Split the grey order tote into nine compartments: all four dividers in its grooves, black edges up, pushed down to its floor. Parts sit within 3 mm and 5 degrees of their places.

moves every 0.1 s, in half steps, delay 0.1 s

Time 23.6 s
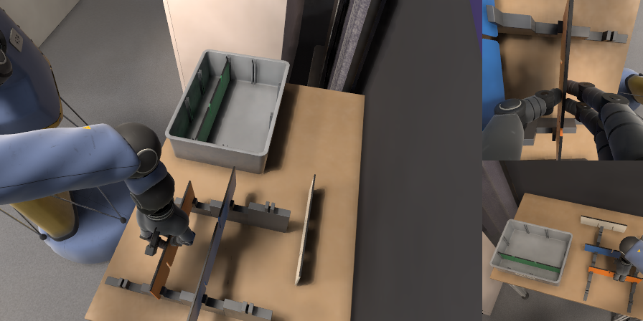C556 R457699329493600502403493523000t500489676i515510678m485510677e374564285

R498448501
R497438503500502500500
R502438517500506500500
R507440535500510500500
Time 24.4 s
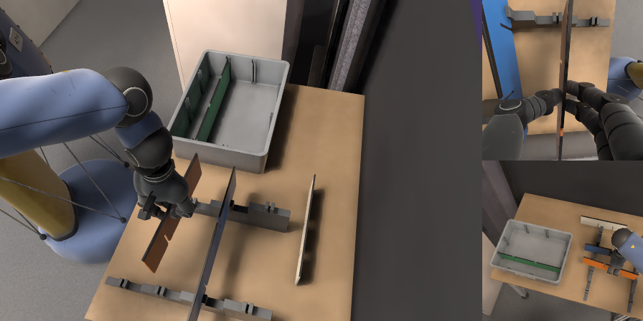C556 R460678341494600502406494534000t500489676i515510678m485510677e374558289

R526480604500528500500
R523482599502530501500
R522484597502532501500e569512520
R521486591500530500500e565502528
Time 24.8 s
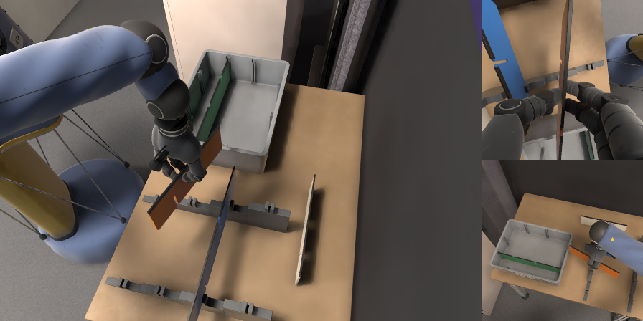C556 R466673363494600502416494554000t500489676i515510678m485510677e391562292

R522486589500530500500e562496531
R522486589502532499500e551468549
R523486593502534499500e543444563
R522486597502536499500e549456565
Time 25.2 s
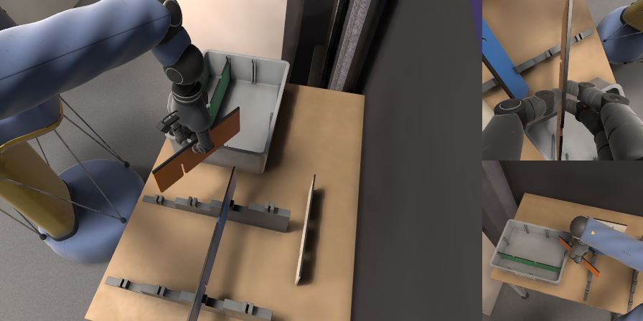C556 R472671383494600503431494572000t500489676i515510678m485510677e405557302

R525488600502538499500
R527490600504538499500
R527490600504538501500
R525490600502538501500
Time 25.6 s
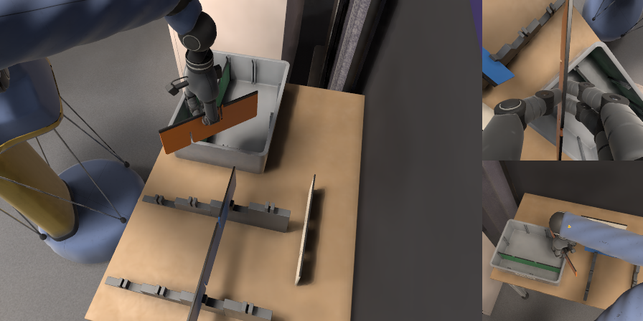C556 R477669405495600504454494589000t500489676i515510678m485510677e418547318

R525490602502536499500
R524492597502534499500e553500558
R525492594502532499500e552508553
R526494596502532499500
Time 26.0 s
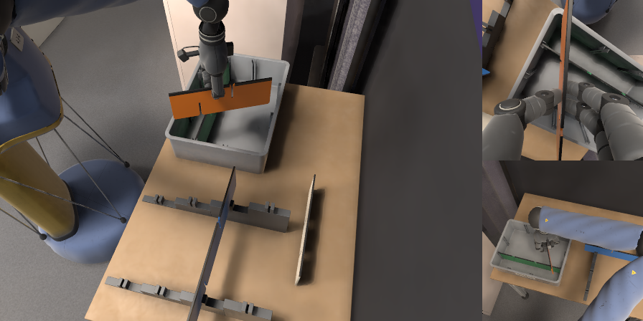C556 R483668427496600505480494598000t500489676i515510678m485510677e430543335

R525494600502532499500
R527496602502530499500
R527498602502528499500
R526502598502526499500e550520567
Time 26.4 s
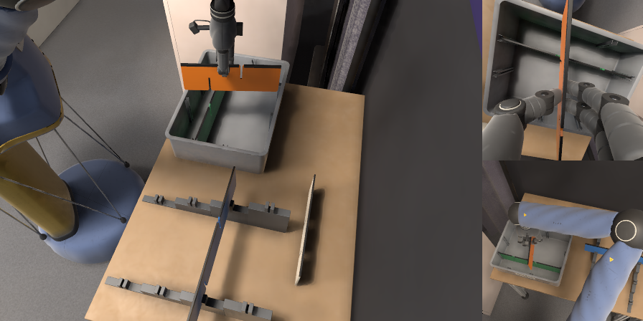C556 R489668449497600506504494600000t500489676i515510678m485510677e441541353

R525504594502522499500e562544554
R521510578502516499500e564562538
R515516560502512499500e555562527
R507520535e535544516
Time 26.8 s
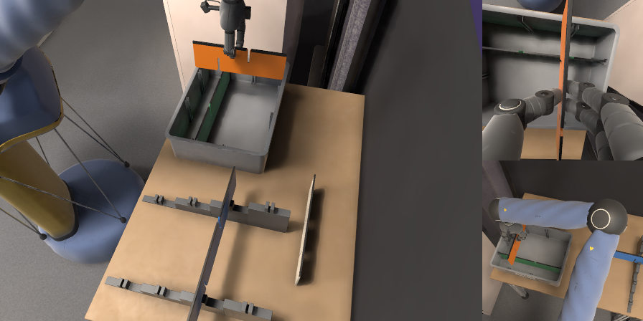C556 R495669469498600507521493598000t500489676i515510678m485510677e453548367

R502516515502504499500
R497506505
hold
hold
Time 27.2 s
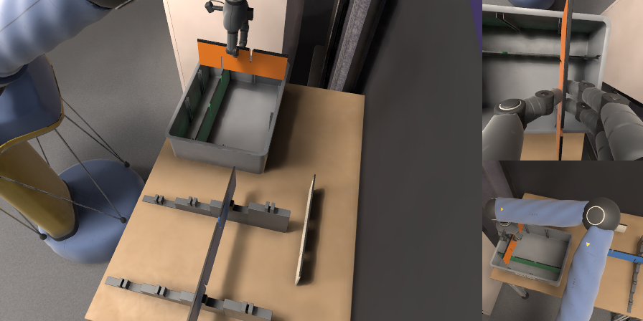C556 R496673474498600508525492597000t500489676i515510678m485510677e458553369

hold
hold
R493500502
R487502503
R485506502501500502500
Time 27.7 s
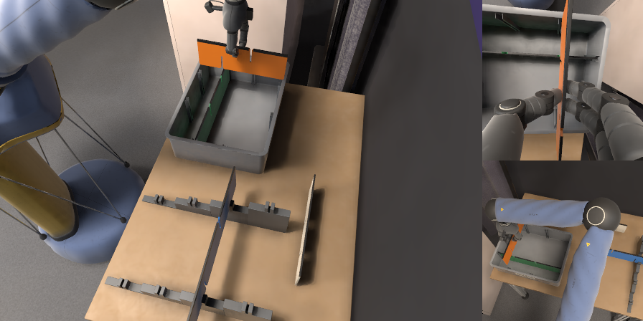C556 R496673474498600509524492597000t500489676i515510678m485510677e458553369

R489508501
R494510500
R496508501
R496508501
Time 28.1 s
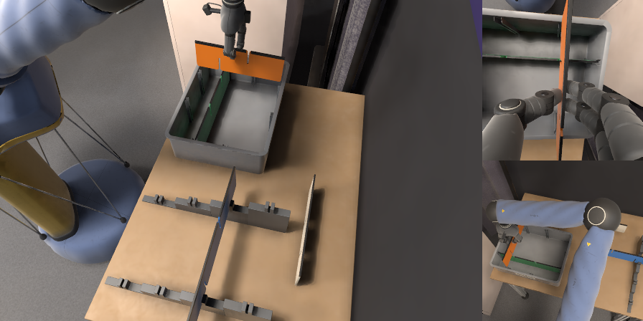C556 R494676474497600509524492597000t500489676i515510678m485510677e458555369

R496510501
R498510499
R500508500
R502508501
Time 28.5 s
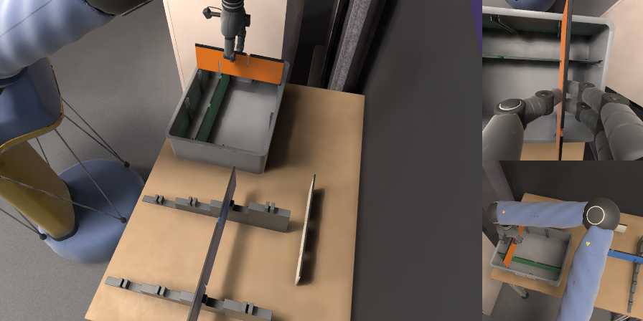C556 R494679474497600509524492597000t500489676i515510678m485510677e459556369

R502508501
R500508500
R498508499
R498510499499500498500
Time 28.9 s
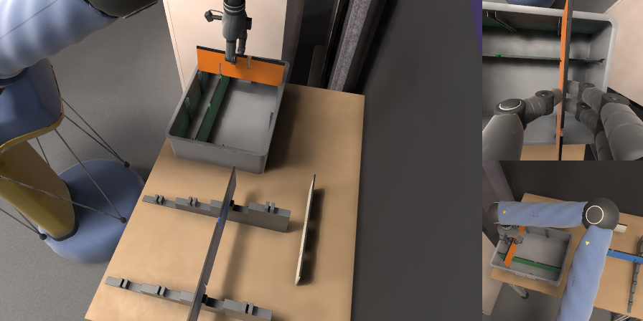C556 R495681474497600509524492597000t500489676i515510677m485510677e460557369

R496514501
R493518502499500496500
R493522502
R493526502499500496500
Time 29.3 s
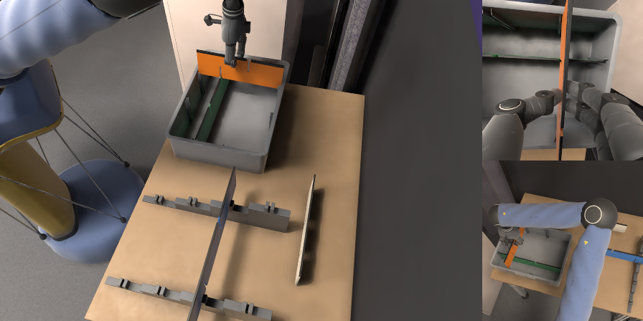C556 R494684474499600509524492597000t500489676i515510678m485510677e461558370

R494532500500500494500
R494534500
R496532501e517526505
R496532501e517526505
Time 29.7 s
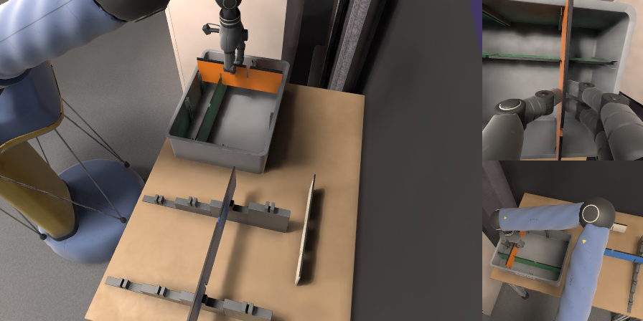C556 R494692474502600508524492597000t500489676i515510678m485510677e463560372

R498534501e515526506
R496536501e515526506
R498536501e515526506
R498536499501500498500e514526508
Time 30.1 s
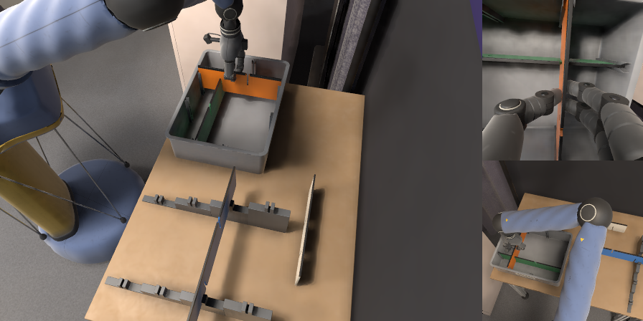C556 R494700474501600508524492597000t500489676i515510678m485510677e466565373

R496532499e513524506
R496522499e509518505
R498516501e507514504
Re506512502
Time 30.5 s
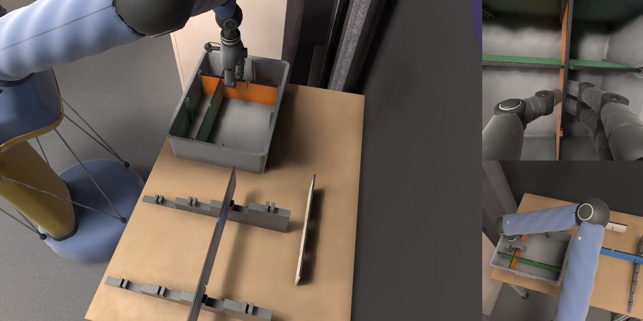C556 R494708474502600508524492597000t500489676i515510678m485510677e468569374

R498502499
hold
hold
Rt500515493i500487494m500487495
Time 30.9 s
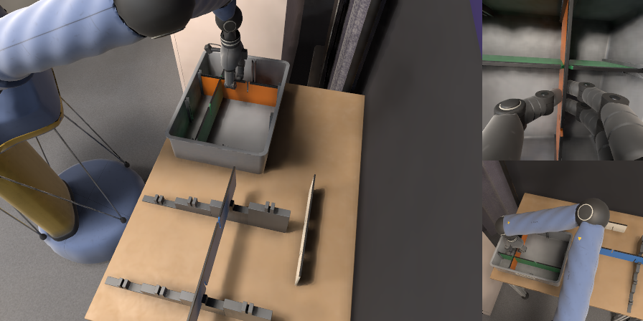C556 R494708475502600508524491597000t500489676i515510677m485510677e469569374

R498500501t500505498i500495498m500496498
Rt500499500i500501500m500501500
R498498499t500498500i500502500m500502500
Rt500497500i500503500m500503500
R496494501t500496500i500504500m500504500
R496478501t500487500i500512500m500512500
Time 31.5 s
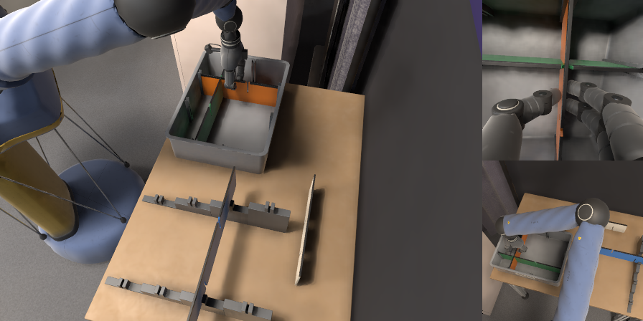C556 R494708474502600508524491597004t500486676i515513678m485513677e468569374

R498460501t500485500i500515500m500515500
R498442501
R498428501
R497416497498504499500t500498501e477470484
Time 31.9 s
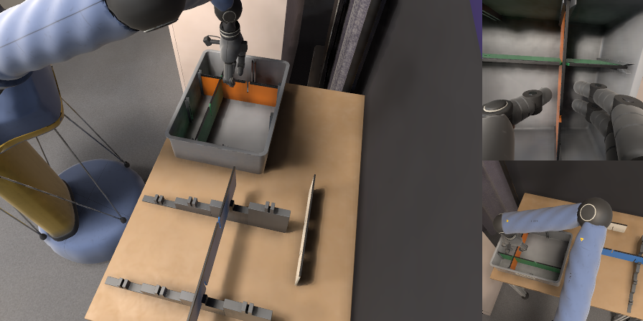C556 R494699474502600509524491597033t500472676i515527678m485527677e466565373

R497412489498508499500m500501501
R495420465499512502500
R493430440499516502500
R492444419498520499500
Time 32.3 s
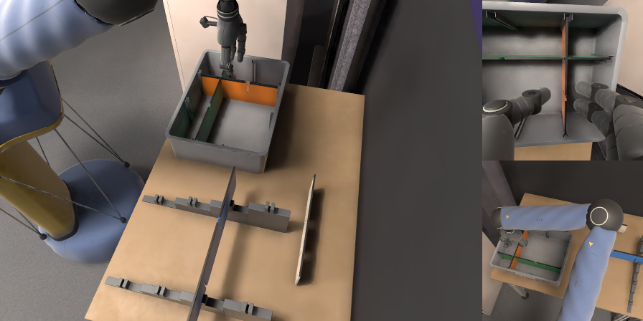C556 R493681469503600508531491595036t500470677i515528678m485529678e459557366

R491458409498524499500
R490468404498526501500e466516408
R491476402498528501500
R491482402498530501500
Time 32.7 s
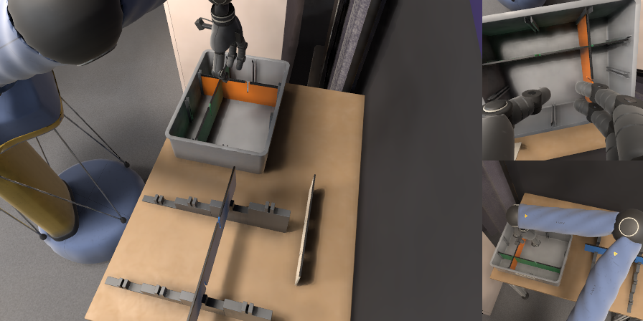C556 R492672448504600508548491587036t500470677i515528678m485529678e450557346

R489484400498532501500
R489486400498534499500e460540415
R489488400498534499500e460546417
R490490398496536501500e461550421
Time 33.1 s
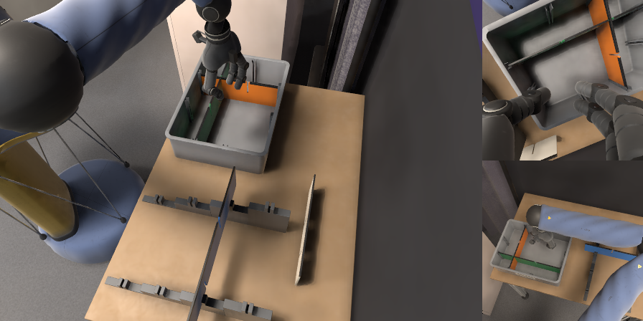C556 R490669426506600507568491573036t500470677i515528678m485529678e440564326

R489492400496536501500
R490496413496532501500
R491494423498528501500
R492494428498526501500e463530453
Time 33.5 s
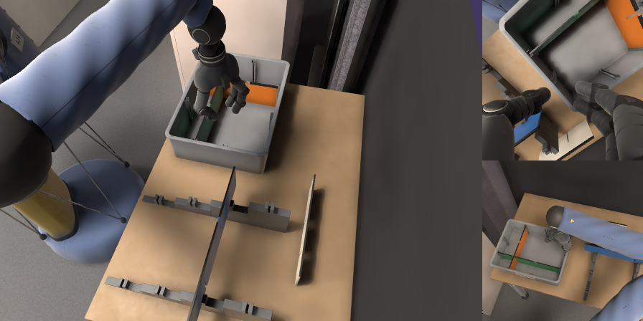C556 R488668405507600505584492554036t500470677i515528678m485529678e431575309

R492496430496524499500e456508462
R493496434496524499500e456496470
R492496436496524501500e458494472
R495496434498522501500e456496472
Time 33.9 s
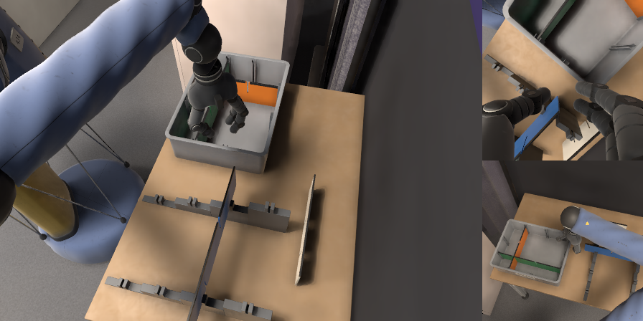C556 R487668390507600504592492537036t500470677i515528678m485529678e421579299

R494496436498522499500e454496471
R492496436498522499500e453496473
R490496435496522499500e452486479
R491498433496522499500e446472484
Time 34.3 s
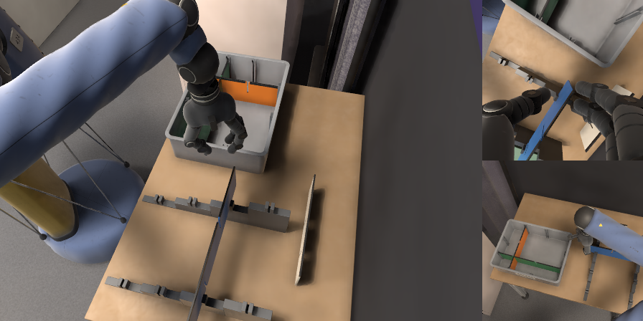C556 R486668375507600502597492521036t500470677i515528678m485529678e411578293

R492496430498522499500e440456490
R493496417498526499500e430434500
R492498405498528499500e420414512
R490500398500526500500e427430510
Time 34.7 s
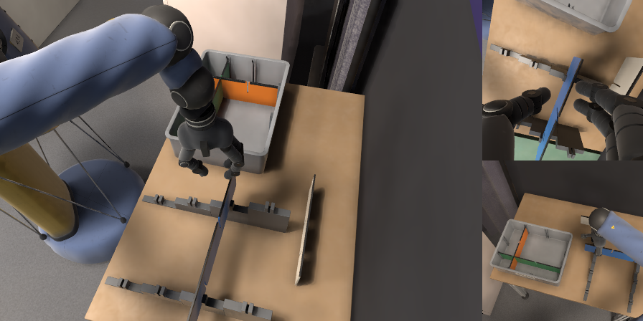C556 R485668358507600500600493503036t500470677i515528678m485529678e397567291

R490500398500526500500e439470494
R491506400499524498500e452498485
R491510409498520499500
R493512426498514499500
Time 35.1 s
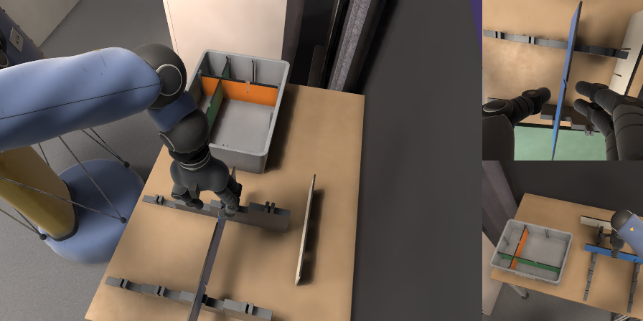C556 R483670335507600499598493484036t500470677i515528678m485529678e382558291

R493518448498510499500
R495520472
R496516493498502499500
R498508501
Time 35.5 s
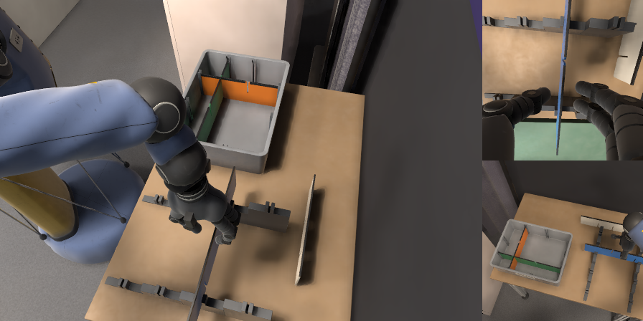C556 R483674325507600499597493478036t500470677i515528678m485529678e378560289

hold
hold
hold
R499508502t500502499m500498499
R503522503t500507498i500496499m500494498
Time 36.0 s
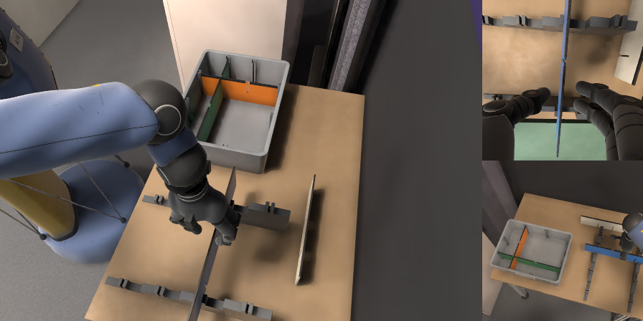C556 R483675325507600498597493477036t500470677i515528678m485529678e378560289

R503536503501502498500t500505500i500496500m500494500
R501542502t500504501
R499538502t500503501i500497501m500497501
R496532501t500505500i500492500m500495500
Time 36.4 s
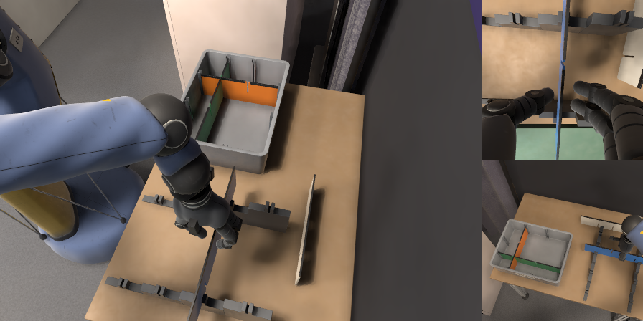C556 R484683326508600498597492477026t500476676i515525678m485523678e381565287

R495522503t500505500i500495500m500495500
R497512503t500504500i500495500m500495500
R498504501500500500500t500503499m500498499
Rt500508497i500493498m500494498
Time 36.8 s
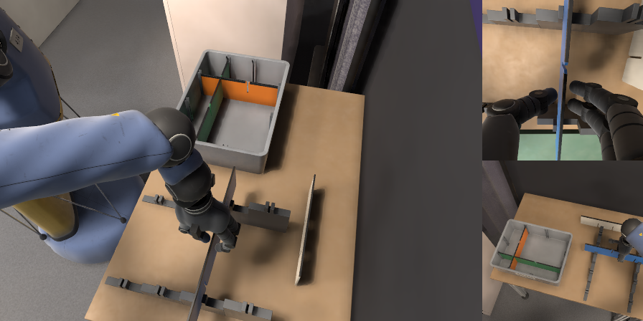C556 R484689326508600498597492477015t500481677i515519678m485518678e382567286

Rt500502500i500499500m500498500
Rt500505499i500496499m500496499
Rt500501502i500497501m500497501
Rt500502501
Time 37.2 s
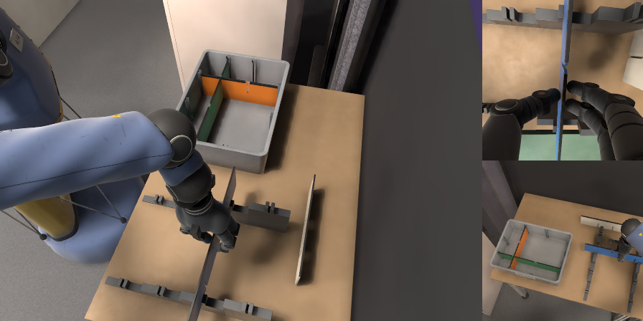C556 R484689326507600498597492477007t500486676i515515677m485515677e382568286

Rt500502501i500497501m500497501
Rt500505500i500495500m500496500
Rt500499500i500495500m500499500
Rt500505498i500496498m500496498
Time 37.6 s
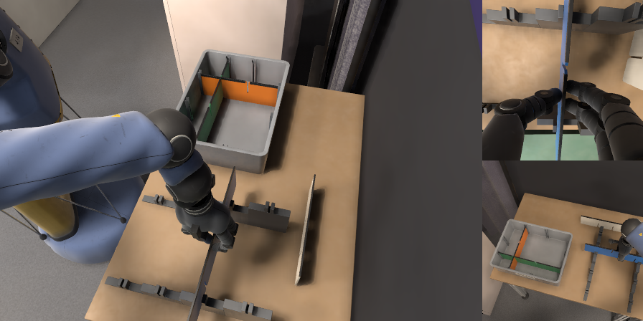C556 R484689326508600498597492477001t500488677i515512679m485512679e382568286

Rt500514493i500490495m500490495
Rt500522489i500485493m500484493
Rt500522488i500484492m500483492
hold
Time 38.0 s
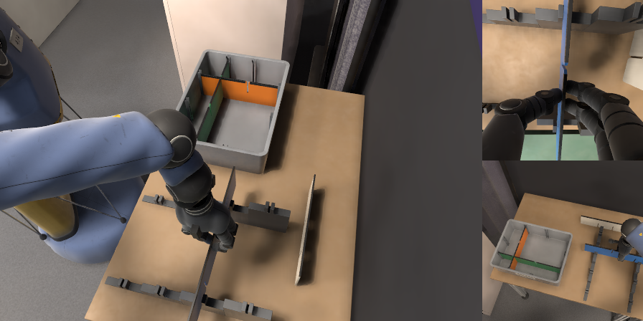C556 R484689326507600498597492477000t500489676i515510678m485510677e382568286

R498494501i500483492
R498482501
R498464501
R498448501
R499436504500496500500
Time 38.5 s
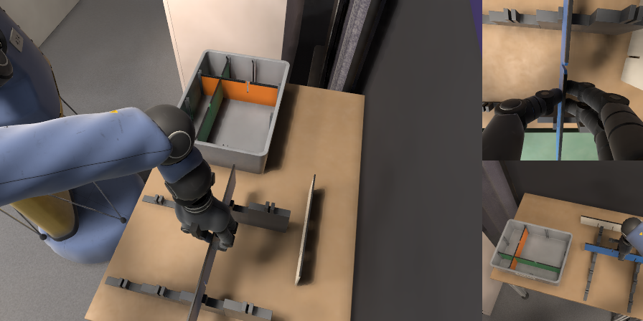C556 R484686326508600498597492477000t500490676i515510678m485510677e381566286

R500426515500484500500e492466516
R502420532500470500500
R503428559500456500500
R508446579499448502500
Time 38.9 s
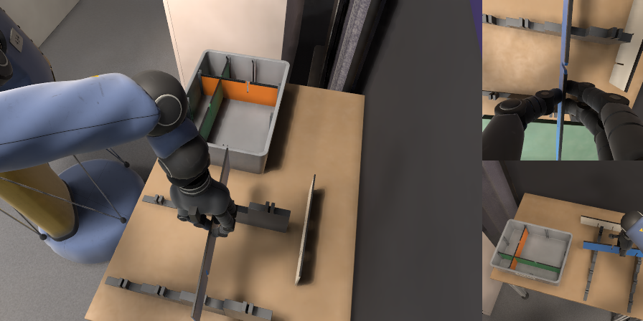C556 R484670329508600499599492489000t500490676i515510678m485510677e379558290

R510464587499444502500
R512476588500442500500e539482525
R508484585502444501500e535484524
R507486583502442501500
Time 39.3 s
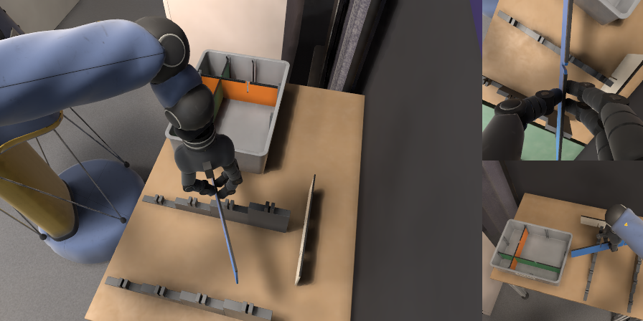C556 R487662347507600501595493530000t500490676i515510678m485510677e385552296

R506490578501442498500
R507492574501442498500
R507496574502442501500
R508498572502442501500e537486531
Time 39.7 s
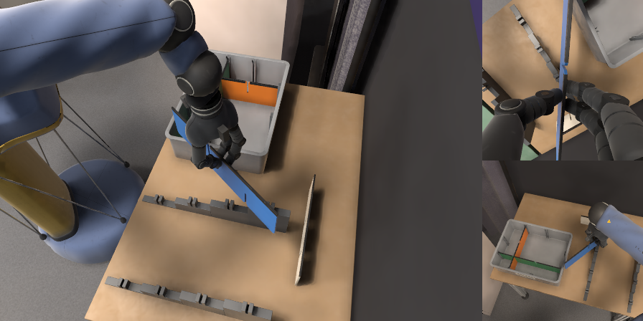C556 R489660364507600503573493568000t500490676i515510678m485510677e394548303

R508498570502442499500e535484532
R506496570502442499500
R507498568502442499500
R507500568502442499500
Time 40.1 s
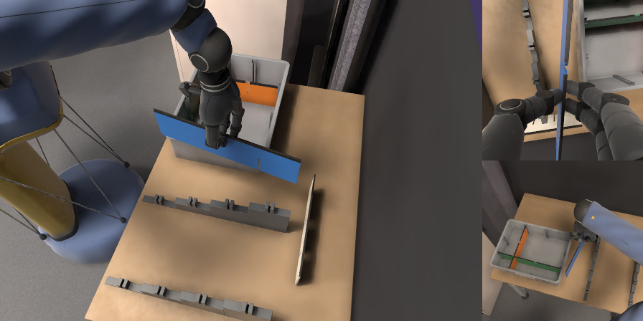C556 R491660380504600506536493593000t500490676i515510678m485510677e402543311

R506500570502442499500
R508500570502442499500
R508500570501444498500
R506502572501444498500e538478558
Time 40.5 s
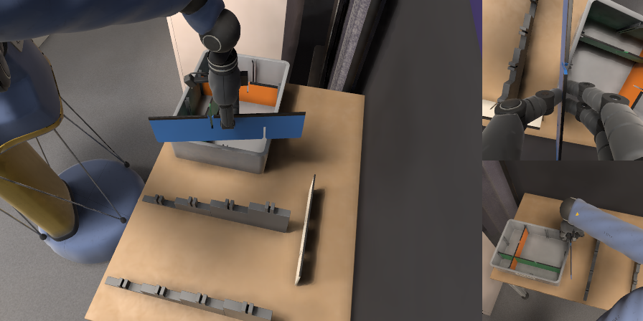C556 R493661396502600507493493599000t500490676i515510678m485510677e411538322

R506502572502444501500e546498545
R507502574502442501500e553514533
R509506575502442499500e558524530
R510506579502442499500e558520538
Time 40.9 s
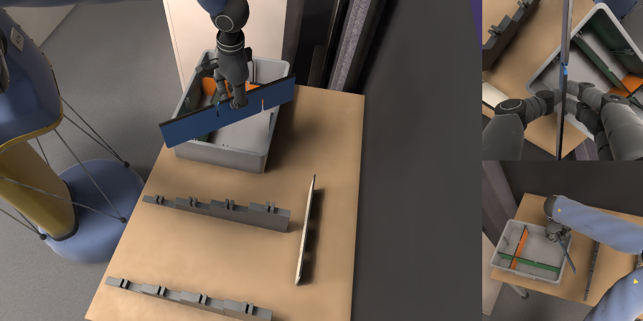C556 R495662412498600507451493587000t500490676i515510678m485510677e420535334

R508506585502444501500e560520545
R509506591502444499500e563524550
R508512595502444499500e570536550
R509516591502448499500e574548549
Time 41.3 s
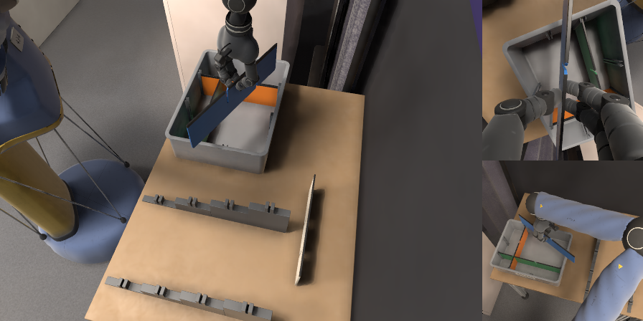C556 R498665431496600506418493557000t500490676i515510678m485510677e434539345

R509520581502458501500e564544546
R507522566502470501500e556544538
R500522539502482499500e539536519
R497520518502490499500e521522508
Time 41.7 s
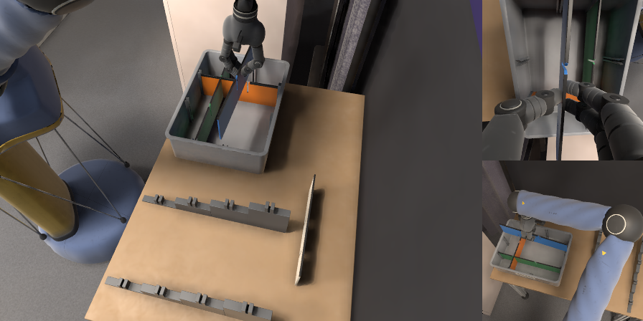C556 R501670448493600505404492528000t500490676i515510678m485510677e447547356

Re510512503
R498500501
hold
hold
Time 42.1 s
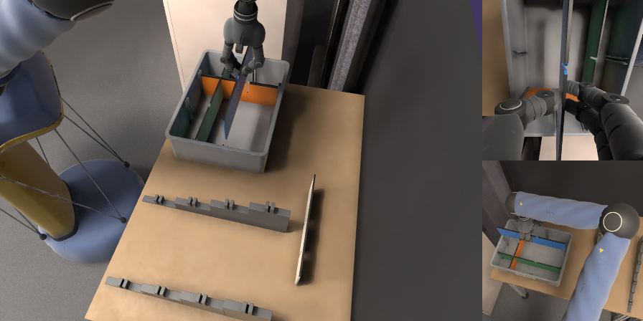C556 R501673450493600506403492523000t500490676i515510678m485510677e450549357

hold
hold
R492502498
R488510497501502498500
R492514498
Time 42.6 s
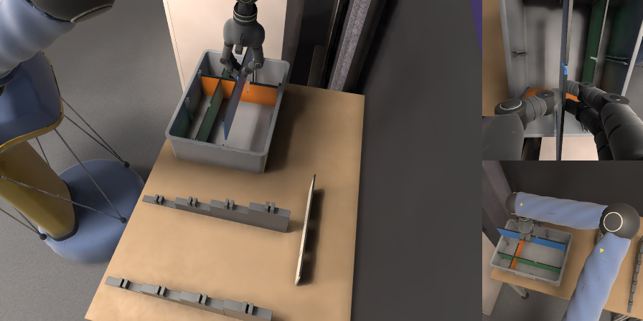C556 R500674450494600506403493524000t500490676i515510678m485510677e450549357

R496512499
R498510499
R498510501
R496510499
